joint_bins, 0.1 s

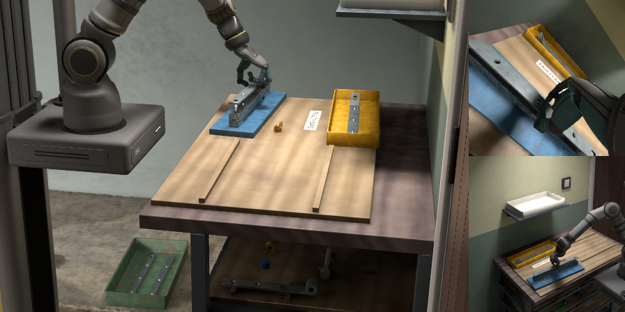R joints -9 31 53 109 114 -56 -78, 370 314 81, -13 0 -99, 99 -9 -13, 8, tips 14 22 92, 15 54 92, 5 30 60. Torso joints 542. Base. Camera 714 -1591 622, -19 92 -35, 98 20 0

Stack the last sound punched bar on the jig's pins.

128 129 128 129 128 130 129 0 128 128 128 128 128 128 128 128 128 128 128 128 128
